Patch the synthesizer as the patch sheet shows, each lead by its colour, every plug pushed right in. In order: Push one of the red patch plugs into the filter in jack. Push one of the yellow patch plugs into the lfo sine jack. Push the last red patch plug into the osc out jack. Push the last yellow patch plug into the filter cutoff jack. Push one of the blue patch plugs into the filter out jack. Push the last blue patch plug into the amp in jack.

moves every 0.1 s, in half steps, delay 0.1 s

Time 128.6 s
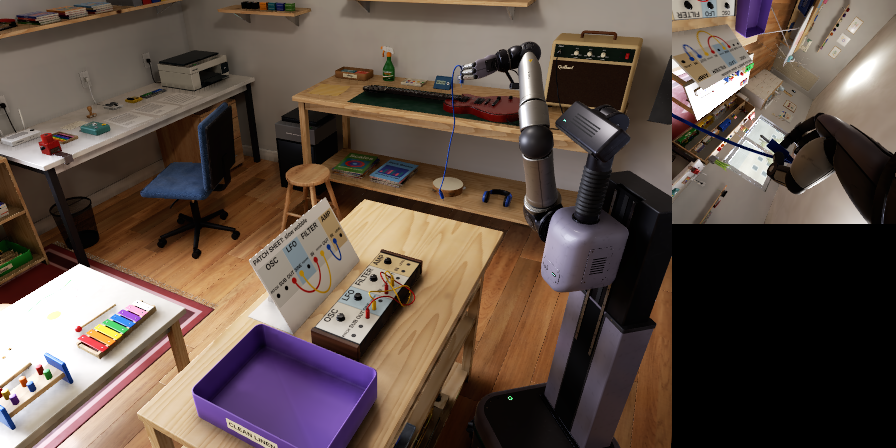C532 R591612636426532560436495423002t515529590i515547591m506538552r491537547e631640570

R495526503500496500500
R486552509500492500500
R481574515500488500500
R477590520500486500500
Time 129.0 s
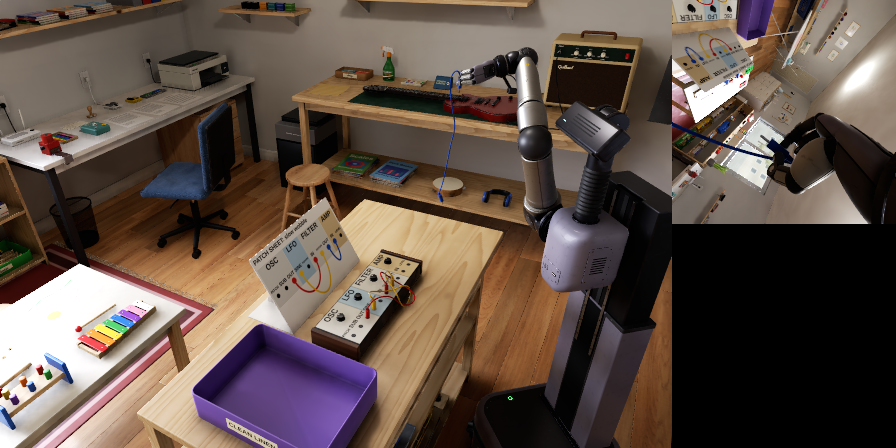C532 R589618638424532557438495421002t515529590i515547591m506538552r491537547e630640570

R476596521500486500500
R475598523501486498500t502515492i503486491
R475600523501486498500t503517490i504484489m500499500
R476600524498484499500
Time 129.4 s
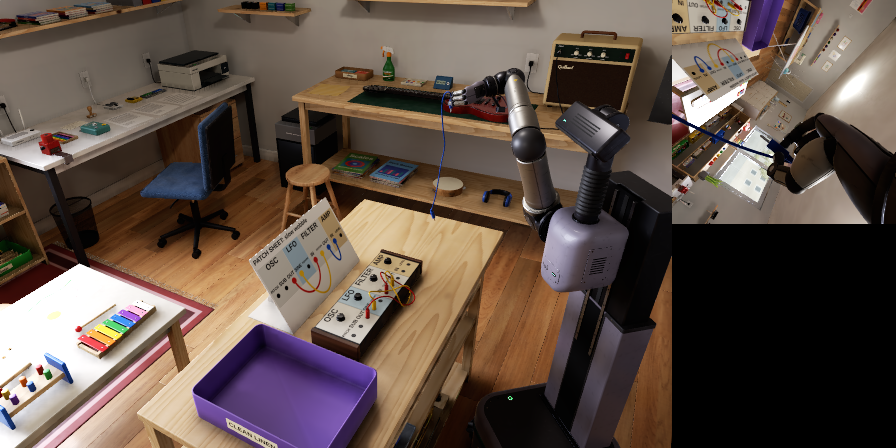C532 R585635642420532550446495416001t515529590i516547591m506538552r491537547e626641570

R477600523498484499500t502512494i502488493r500500499
R477598520498484499500e491498532
R474598512500484497500i502488493e489500530
R467594492498484496500t502513493i501487491e497500519
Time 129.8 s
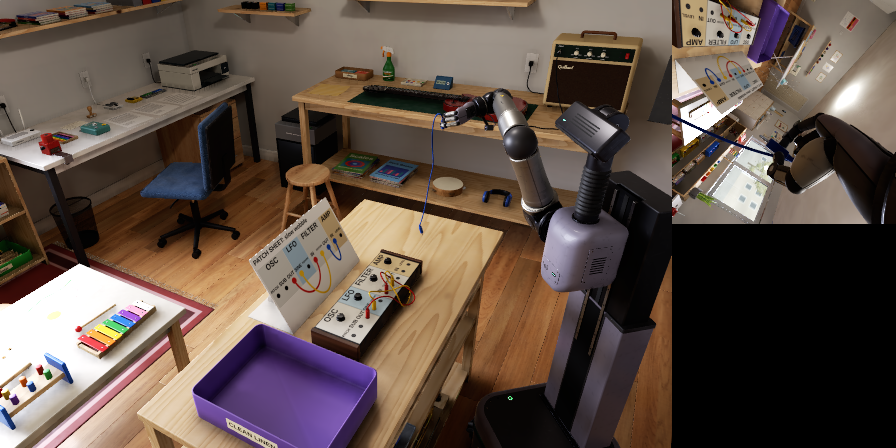C532 R580654646415532542454494411001t515529590i517547592m506538552r491537546e622642575

R457590470495484493500t503516491i502484489r500500501e495502503
R447586445494482489500t503513493i502487491e488508484
R444582427494482489500t503516491i502484489
R442580417494482489500t502515492i503485490e482516466
